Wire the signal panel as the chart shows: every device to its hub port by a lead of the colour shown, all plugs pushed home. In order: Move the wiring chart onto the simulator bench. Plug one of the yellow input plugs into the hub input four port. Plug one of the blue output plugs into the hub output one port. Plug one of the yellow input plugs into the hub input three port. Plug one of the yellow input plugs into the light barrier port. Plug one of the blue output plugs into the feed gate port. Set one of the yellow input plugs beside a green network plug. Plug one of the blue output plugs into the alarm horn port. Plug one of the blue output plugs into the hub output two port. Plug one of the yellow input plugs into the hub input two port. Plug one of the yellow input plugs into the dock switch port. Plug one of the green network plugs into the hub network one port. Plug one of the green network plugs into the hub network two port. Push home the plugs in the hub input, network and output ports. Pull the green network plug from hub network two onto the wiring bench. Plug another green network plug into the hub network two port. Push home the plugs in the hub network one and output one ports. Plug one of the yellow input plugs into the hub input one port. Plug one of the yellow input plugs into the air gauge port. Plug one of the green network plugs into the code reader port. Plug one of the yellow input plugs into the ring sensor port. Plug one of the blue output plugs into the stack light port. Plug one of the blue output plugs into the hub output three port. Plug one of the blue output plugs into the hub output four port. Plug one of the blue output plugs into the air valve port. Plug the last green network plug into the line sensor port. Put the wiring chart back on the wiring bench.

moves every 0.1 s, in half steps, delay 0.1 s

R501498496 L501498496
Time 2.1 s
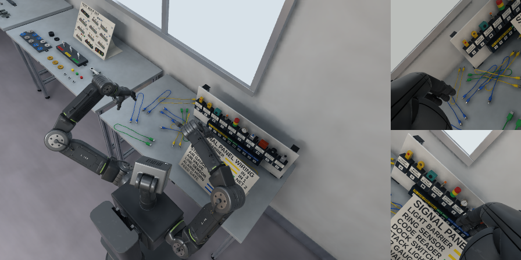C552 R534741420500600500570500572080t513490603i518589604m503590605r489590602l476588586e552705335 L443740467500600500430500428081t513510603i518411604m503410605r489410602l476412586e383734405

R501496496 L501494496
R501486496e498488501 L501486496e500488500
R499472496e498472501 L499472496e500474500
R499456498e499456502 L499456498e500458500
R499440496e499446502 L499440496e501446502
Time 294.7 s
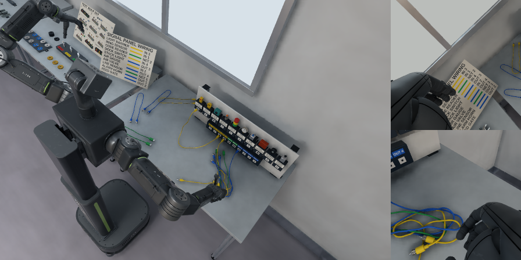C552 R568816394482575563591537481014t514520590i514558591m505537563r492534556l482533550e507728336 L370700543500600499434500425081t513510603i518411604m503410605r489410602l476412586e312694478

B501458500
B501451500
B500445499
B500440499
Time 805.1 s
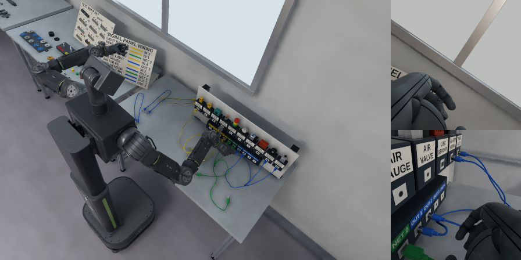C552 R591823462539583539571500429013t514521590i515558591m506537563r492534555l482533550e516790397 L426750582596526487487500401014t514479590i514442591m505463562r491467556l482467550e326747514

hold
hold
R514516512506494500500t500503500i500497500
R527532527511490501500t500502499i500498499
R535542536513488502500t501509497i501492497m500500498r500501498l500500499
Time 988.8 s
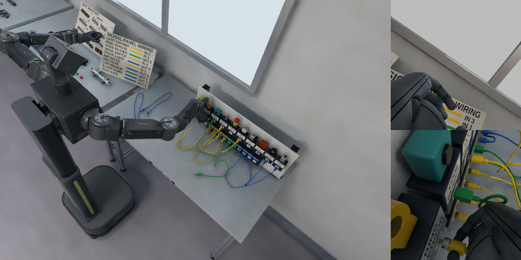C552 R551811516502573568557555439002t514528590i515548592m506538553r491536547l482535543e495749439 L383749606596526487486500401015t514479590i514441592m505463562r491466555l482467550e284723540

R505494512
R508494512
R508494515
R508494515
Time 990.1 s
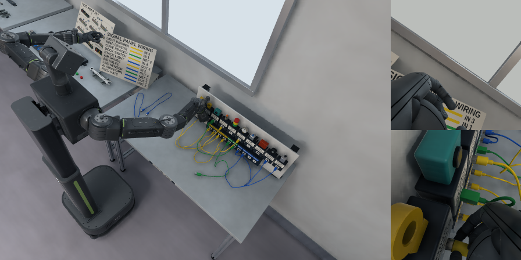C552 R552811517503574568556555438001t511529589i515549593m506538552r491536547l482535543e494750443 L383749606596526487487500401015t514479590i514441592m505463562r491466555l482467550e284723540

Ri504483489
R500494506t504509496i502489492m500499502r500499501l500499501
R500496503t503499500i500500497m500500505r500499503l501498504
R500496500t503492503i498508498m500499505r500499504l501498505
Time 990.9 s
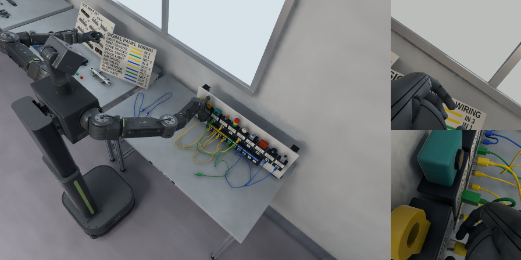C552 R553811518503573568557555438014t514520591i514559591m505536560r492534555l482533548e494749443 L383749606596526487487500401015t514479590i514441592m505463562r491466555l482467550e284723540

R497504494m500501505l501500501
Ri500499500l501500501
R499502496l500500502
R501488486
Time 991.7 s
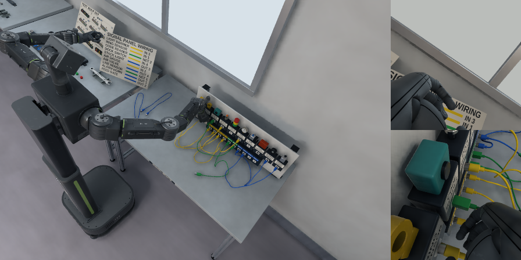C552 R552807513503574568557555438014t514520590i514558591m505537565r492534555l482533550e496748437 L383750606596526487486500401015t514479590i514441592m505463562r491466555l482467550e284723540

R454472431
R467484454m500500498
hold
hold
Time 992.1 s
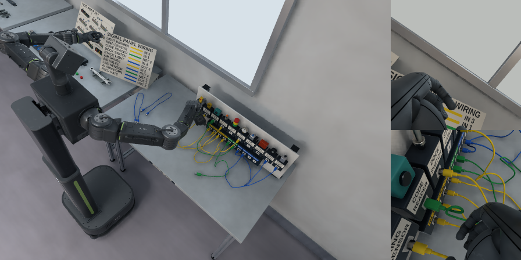C552 R545803503503573568557555438014t514520590i514558591m505537563r492534555l482533550e498744423 L383749606596526487486500401015t514479590i514441592m505463562r491466555l482467550e284723540

R496498496
hold
hold
R515508516506498495500
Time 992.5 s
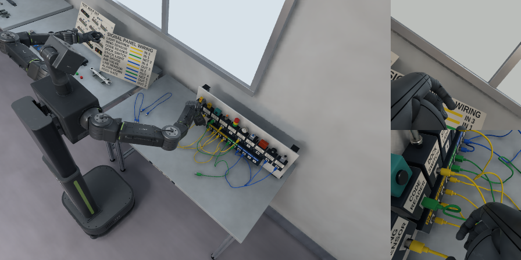C552 R545803503503574568556555438014t514520590i514558591m505537562r492534555l482533550e498743421 L383750606596526487486500401015t514479590i514441592m505463562r491466555l482467550e284723540

R529520538511496488500
R537530553513494485500
R534534555512494486500
R525534548
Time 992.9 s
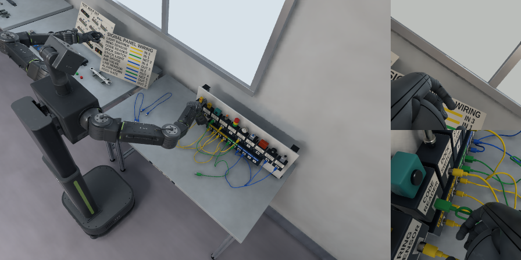C552 R549805508505570571560555442014t514520590i514558591m505537562r492534555l482533550e498746425 L383749606596526487487500401015t514479590i514441592m505463562r491466555l482467550e284723540

R515532540506498495500
R508530530
R506522522
R502514511i500501500
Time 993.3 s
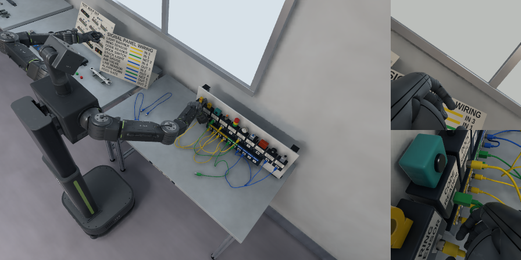C552 R552810515506568573563554444014t514520590i514558591m505537562r492534555l482533550e496749433 L383750606596526487487500401015t514479590i514441592m505463562r491466555l482467550e284723540

hold
hold
hold
hold
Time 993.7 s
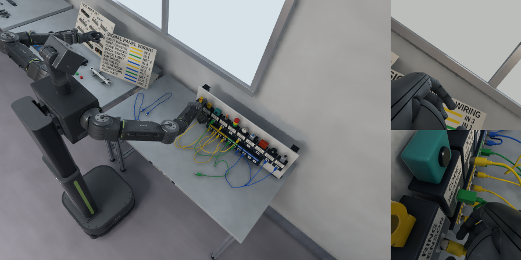C552 R552811516506568573563554444014t514520590i514559591m505537562r492534555l482533550e496750435 L383749606596526487486500401015t514479590i514441592m505463562r491466555l482467550e284723540

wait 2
R500502500t500503500i500498500
Rt501505500i501495500
hold
Ri500495500
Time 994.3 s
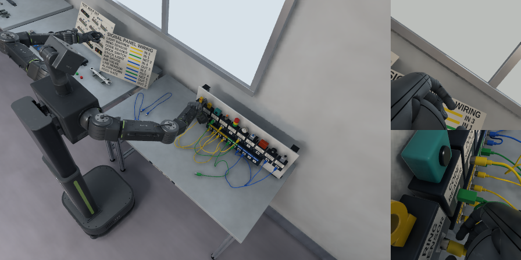C552 R552812516506568573563554444011t514523590i514557591m505537562r492534555l482533550e495750435 L383749606596526487486500401015t514479590i514441592m505463562r491466555l482467550e284723540

Ri500495500
Rt500501500i501495500
Rt500502500i501495500
Rt500503500i500499500
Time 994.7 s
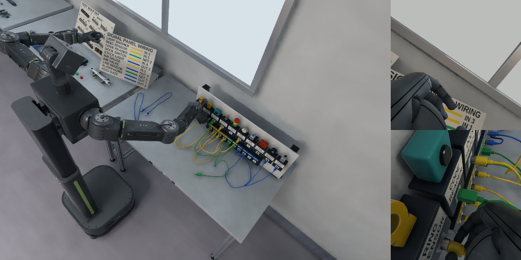C552 R552812516506568573563554444005t515525590i515551592m505537562r492534555l482533550e495750435 L383749606596526487486500401015t514479590i514441592m505463562r491466555l482467550e284723540

Rt500500499i500498499
Rt500505498i501494497m500500499r500500499l500500499
Rt501508496i502490495m500500497r500500497l501500498
Rt501510496i502489495
Rt500508497i501491496m500500497l501500498
Rt500505498i500494497m500500497r500500498l501500498
Rt500504499i500495498r500500498
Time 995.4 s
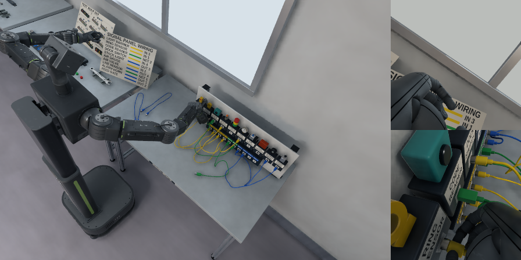C552 R552812516506568573563554444002t515527590i516548592m505537559r492534553l483533548e495750435 L383749606596526487486500401015t514479590i514441592m505463562r491466555l482467550e284723540

Ri501495498m500500497r500500498l500500498
Rr500500498l500500498
Rt500506498i501493497m500500498r500500498
Rt500507497i501492496m500501498r500500498l500501498
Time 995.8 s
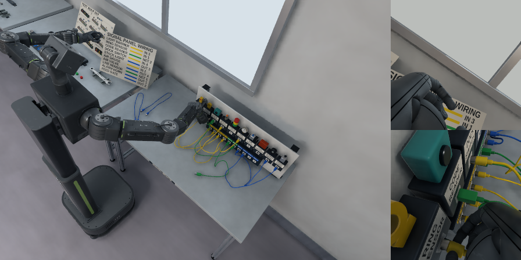C552 R552812516506568573563554444003t515527590i515548592m505537555r492534550l482533545e495750435 L383749606596526487486500401015t514479590i514441592m505463562r491466555l482467550e284723540

Rt501508497i502491496r500501498
Rt501509496i502491495
Rt501512494i502488493l500501499
R500498500496496504500t501515493i502485491r500501499
R500496500491492508500t502515492i502485490
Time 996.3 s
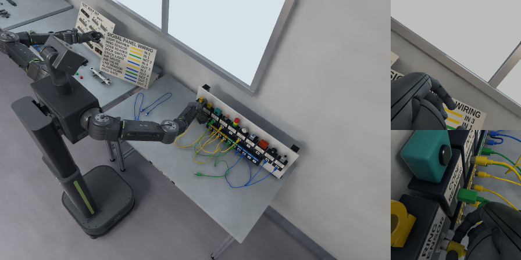C552 R552812516506568573563554444003t515527590i517548592m505538553r492534548l482534543e495750435 L383749606596526487486500401015t514479590i514441592m505463562r491466555l482467550e284723540

R503496503491490508500
R504496504t502515492m500500499r499501499
R504496504
R507496507
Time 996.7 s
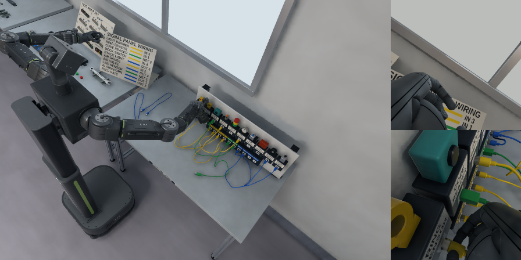C552 R552812516500571570563554445002t514528590i515548592m505538553r492536547l482535543e495750437 L383749606596526487486500401015t514479590i514441592m505463562r491466555l482467550e284723540

R507498510
R509498513
hold
hold
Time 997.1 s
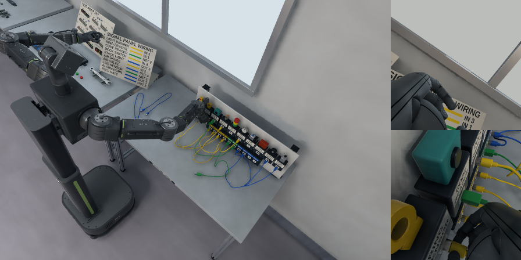C552 R552811517500571570563555445002t513528589i515548592m505538552r491536547l482535543e495750439 L383749605596526487486500401015t514479590i514441592m505463562r491466555l482467550e284723540

hold
hold
hold
R504500507t504513494i503487492m500500501r500500501
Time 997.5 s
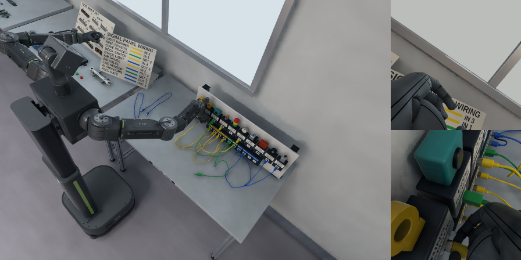C552 R553811517500571570563554444002t512528589i515548592m505538552r491536547l482535543e494750440 L383749606596526487486500401015t514479590i514441592m505463562r491466555l482467550e284723540

R503498506500500500500t503505498i501496496m500499504r500499503l500500501
R503500503t502496502i499506499m500498507r500498507l501499505
R500500500t503493502i499510501m500499506r500499505l501498506
R497500494t502492501i499510501m500500503
Ri499506501m500500503r500500502l500499503
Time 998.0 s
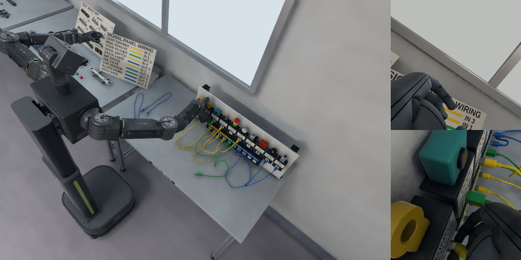C552 R553812518500571570563554444007t514525590i515553591m505536557r491534553l482533547e494750440 L383750606596526487487500401015t514479590i514441592m505463562r491466555l482467550e284723540

R495498491t500498500i500501500m500500504
Rm500500505r500500502l500500501
Rt500501500m500501505
R500498497m500501505
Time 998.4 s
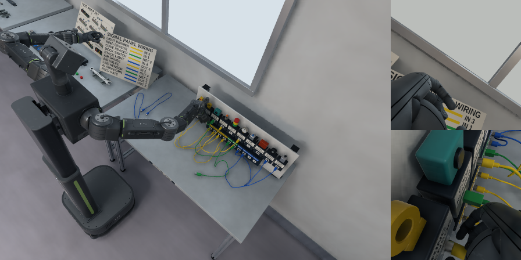C552 R553811517500571570563554444014t514520591i514558592m505536560r491534555l482532550e495750439 L383749606596526487487500401015t514479590i514441592m505463562r491466555l482467550e284723540

R504484486m500501505
R501470472e511478468
R487460447
R465458426m499501500
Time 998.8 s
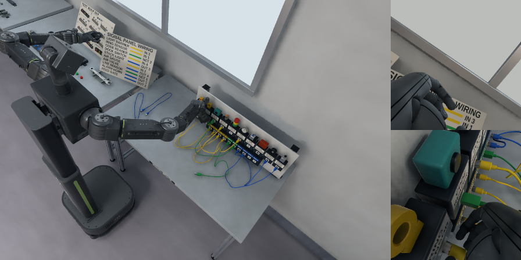C552 R553810516500571570563554444014t514521590i514558592m505537566r491534555l482533550e495749437 L383750606596526487486500401015t514479590i514441592m505463562r491466555l482467550e284723540

R454464423m499500499
R455472433m500500497
R468482453m500500498
Ri499500500m500500498
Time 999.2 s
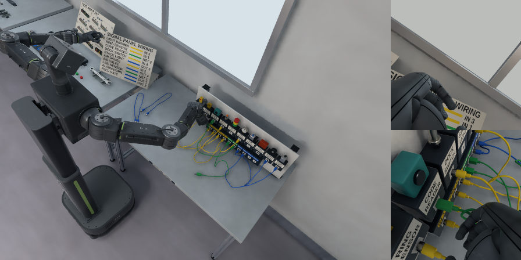C552 R548804505501571570563554444014t514521590i515558592m505537565r491534555l482533550e498745422 L383749606596526487486500401015t514479590i514441592m505463562r491466555l482467550e284723540

R492496488m500499499
hold
hold
hold
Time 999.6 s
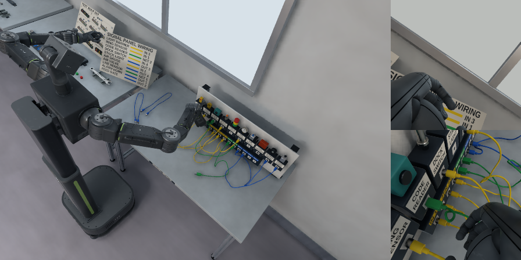C552 R546803503500571570563554444014t514521590i514558592m505537563r491534555l482533550e498744418 L383750606596526487486500401015t514479590i514441592m505463562r491466555l482467550e284723540

hold
hold
R494476484503490489500
R487454471507478478500
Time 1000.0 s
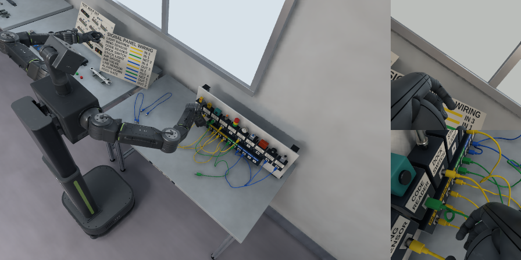C552 R546803502500571570563554444013t514521590i514558592m505536563r491534555l482533550e498744418 L383749606596526487486500401015t514479590i514441592m505463562r491466555l482467550e284723540

R484434458510470469500
R478426452513466467500
R477424451514464465500
R477424451517464465500
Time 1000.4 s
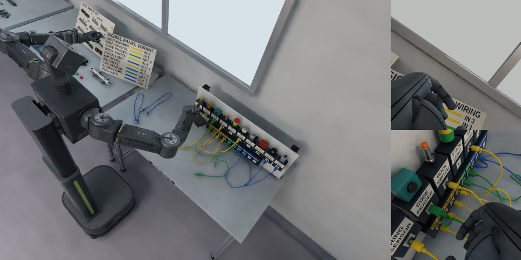C552 R544795498501569573576547455013t514521590i514558592m505536563r491534555l482533550e497741408 L383749606596526487486500401015t514479590i514441592m505463562r491466555l482467550e284723540

R477424451519464467500
R477422448521466467500
R477420448523466469500
R477418445526468469500
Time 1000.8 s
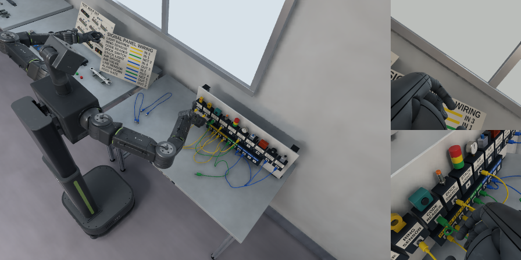C552 R540784491499562578590535474013t514521590i514558592m505536563r491534555l482533550e493738393 L383749606596526487486500401015t514479590i514441592m505463562r491466555l482467550e284723540

R477416445528468469500
R477416445530468470500
R477416445531468472500
R477418445532468473500
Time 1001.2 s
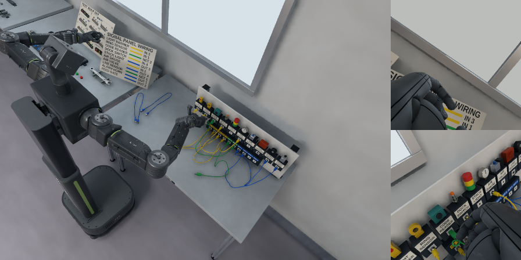C552 R537771483494551586597522493013t514521590i514558592m505536563r491534555l482533550e486734379 L383749606596526487486500401015t514479590i514441592m505463562r491466555l482467550e284723540

R478426449532472479500
R482436457528478483500e461484454
R483444464526480487500e468488464
R486448467522484488500e472496472
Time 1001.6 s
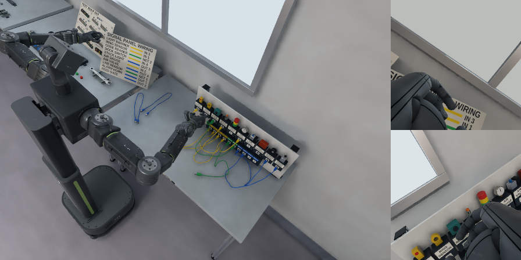C552 R534759476486539591599509511013t514521590i514558592m505536563r491534555l482533550e478730370 L383749606596526487486500401015t514479590i514441592m505463562r491466555l482467550e284723540

R489450467523486490500e473510470
R492456470519490491500e476524476 Le500500500
R492468480516492494500e482524486
Re492518494
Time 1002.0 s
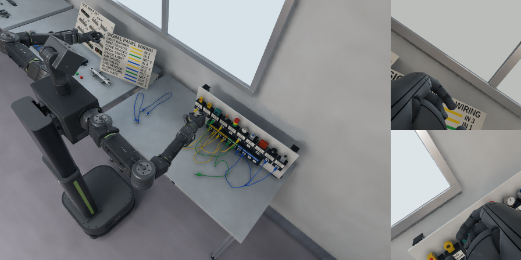C552 R532752471481529594598502519013t514521590i514558592m505536563r491534555l482533550e474731365 L383750606596526487486500401015t514479590i514441592m505463562r491466555l482467550e284723540

hold
hold
hold
hold
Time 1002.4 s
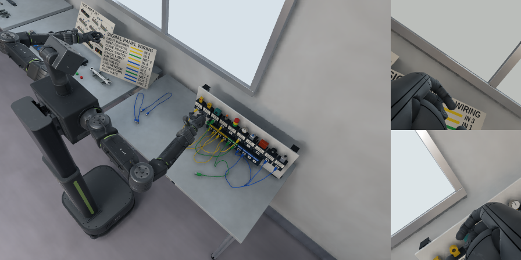C552 R531749470480526594598500521013t514521590i514558592m505536563r491534555l482533550e473733364 L383750606596526487486500401015t514479590i514441592m505463562r491466555l482467550e284723540

hold
hold
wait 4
R496498498 L499500499
L507504499503500503500
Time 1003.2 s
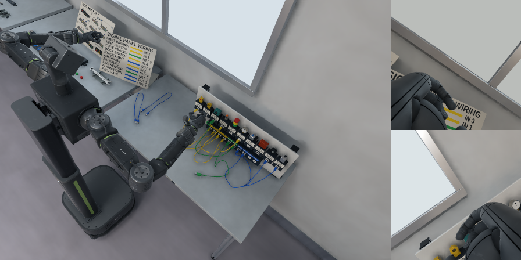C552 R531749470479526594598500521013t514521590i514558592m505536563r491534555l482533550e473733364 L383749606596526487486500401015t514479590i514441592m505463562r491466555l482467550e284723540

L521516500505502506500
R499500499 L541534501512504511500
L564558499516506518500
L585580493523508525500
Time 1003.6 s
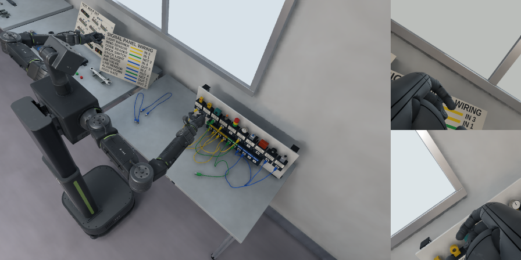C552 R531749470479526594598500521013t514521590i514558592m505536563r491534555l482533550e473733364 L387753606595530487485503401015t514479590i514441592m505463562r491466555l482467550e285725542

L604606484525512534500
L618628469526516541500e573592563
L627650447526524549500e586612559
L630668417521534556500e594630547
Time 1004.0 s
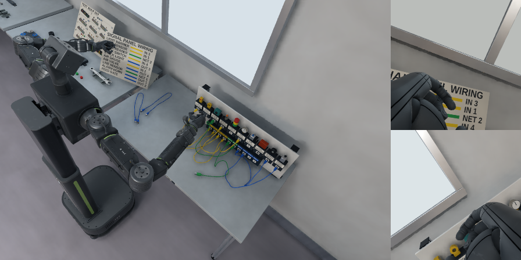C552 R531749470479526594598500521013t514521590i514558592m505536563r491534555l482533550e473733364 L402769604587547486478513403015t514479590i514441592m505463562r491466555l482467550e293734551

L626680386518544559500e599640532
L617680356514556557500e603648512
L606672331510568553500e602648494
L593654311506578546500e600646474
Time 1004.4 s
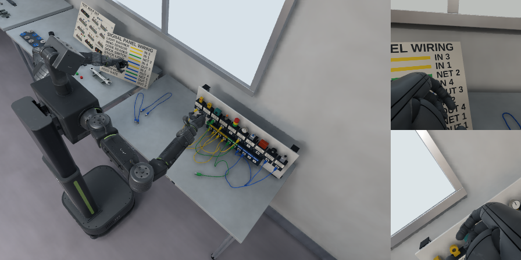C552 R531749470479526594598500521013t514521590i514558592m505536563r491534555l482533550e473733364 L421797587565572475453511412015t514479590i514441592m505463562r491466555l482467550e308754557

L576630301504584537500e594638458
L561602302502584526500e583626446
L547576314499582514500e574608441
L533552337496574504500e562590441
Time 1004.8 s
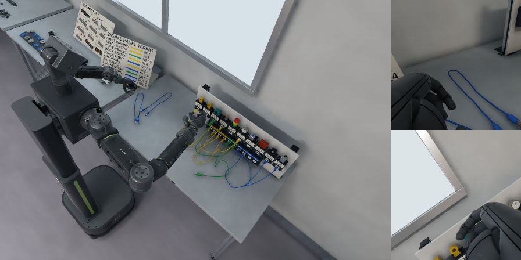C552 R531749470479526594598500521013t514521590i514558592m505536563r491534555l482533550e473733364 L432817558535582455420501439015t514479590i514441592m505463562r491466555l482467550e322776552

L524534365494562500500e549568447
L513518402496546496500e537548458
L507508437497530497500e524530473
hold
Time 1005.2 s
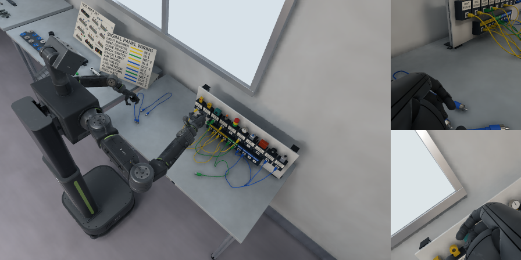C552 R531749470479526594598500521013t514521590i514558592m505536563r491534555l482533550e473733364 L435823537518581445406499467015t514479590i514441592m505463562r491466555l482467550e330788544

L501500486499506499500
hold
L497500500
hold
hold
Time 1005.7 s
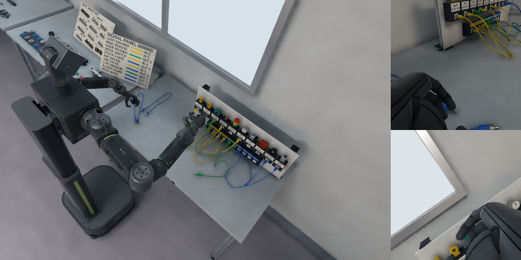C552 R531749470479526594598500521013t514521590i514558592m505536563r491534555l482533550e473733364 L436823534517581444404500471015t514479590i514441592m505463562r491466555l482467550e332790542

hold
L503532494
L506564489
L506592489
L503598492
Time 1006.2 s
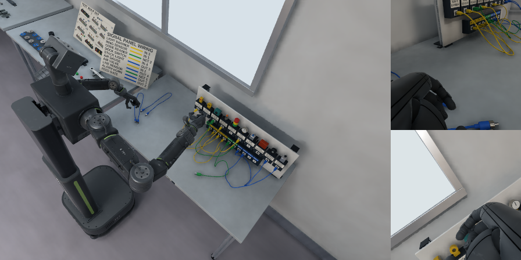C552 R531749470479526594598500521013t514521590i514558592m505536563r491534555l482533550e473733364 L436829533517581443404500471015t514479590i514441592m505463562r491466555l482467550e333791541

L500576497
hold
L497520500
hold
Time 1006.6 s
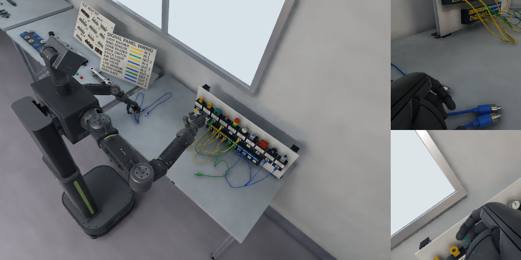C552 R531749470479526594598500521013t514521590i514558592m505536563r491534555l482533550e473733364 L437840533517581443404500472015t514479590i514441592m505463562r491466555l482467550e335794537

hold
hold
L496508490502514493500
L494518481503524489500
L494528481503524489500
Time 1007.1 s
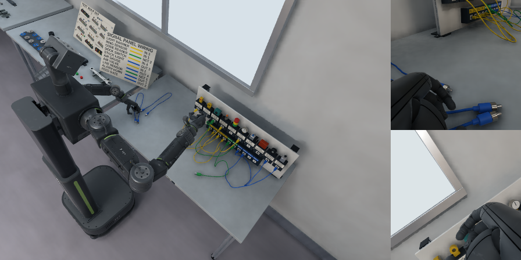C552 R531749470479526594598500521013t514521590i514558592m505536563r491534555l482533550e473733364 L437841533516581444404500472015t514479590i514441592m505463562r491466555l482467550e335794537

L495530483502516493500
L499524482
L503516473
L506508465
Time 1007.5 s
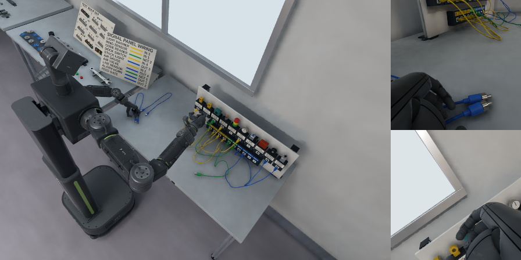C552 R531749470479526594598500521013t514521590i514558592m505536563r491534555l482533550e473733364 L436845530514581443402505483015t514479590i514441592m505463562r491466555l482467550e336795536

L506504462
L506500465
L504500472
hold
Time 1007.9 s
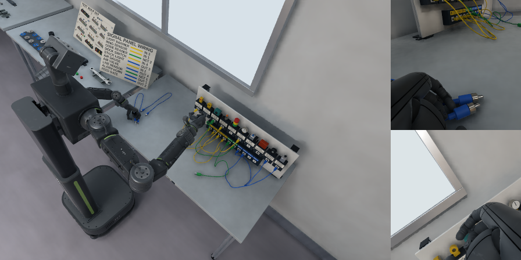C552 R531749470479526594598500521013t514521590i514558592m505536563r491534555l482533550e473733364 L437846525514581443402505483015t514479590i514441592m505463562r491466555l482467550e337797534

hold
L499498496
hold
hold
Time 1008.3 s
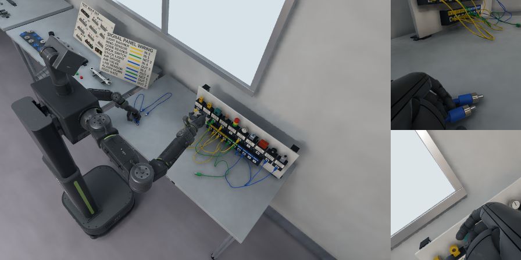C552 R531749470479526594598500521013t514521590i514558592m505536563r491534555l482533550e473733364 L438846523514581443402505483015t514479590i514441592m505463562r491466555l482467550e337797533

hold
hold
hold
L504506496
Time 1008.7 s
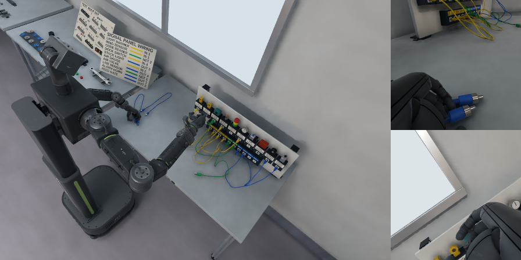C552 R531749470479526594598500521013t514521590i514558592m505536563r491534555l482533550e473733364 L438846522514581443402505483015t514479590i514441592m505463562r491466555l482467550e337797533

L507512493t500498500i500503500
L509512492t500495500i501505500
Li501505500
Li501505500
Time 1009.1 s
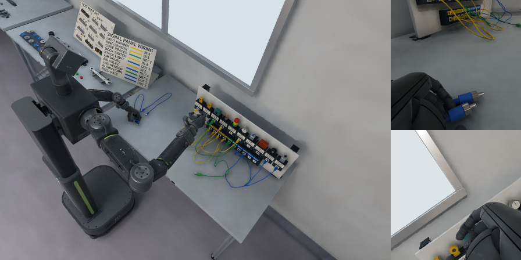C552 R531749470479526594598500521013t514521590i514558592m505536563r491534555l482533550e473733364 L439847522514581443402505483012t515478590i514444592m505463562r491466555l482467550e338798532

Li500501500
Lm500500501
Lt500498501
Lt500497501
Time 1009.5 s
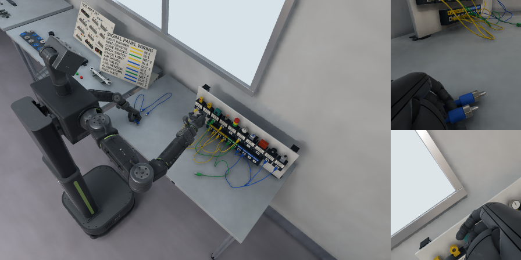C552 R531749470479526594598500521013t514521590i514558592m505536563r491534555l482533550e473733364 L440847522514581443402505483007t515474590i515446592m505463561r491466555l482467550e339798532

hold
Lt499497500
hold
Lt499498500
Lt499500499i500503499
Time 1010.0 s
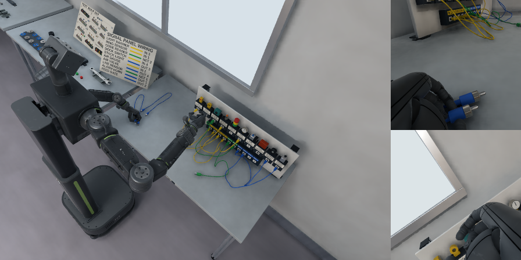C552 R531749470479526594598500521013t514521590i514558592m505536563r491534555l482533550e473733364 L440847522514581443402505483004t515471591i515446592m505463561r491466555l482467550e339798532

Lt500496497i501507497m500500499r500499498l500500499
Lt501492495i502510495m500500497r500500497l500500498
Li502510495
Lt500492496m500500497r500500498l501500498
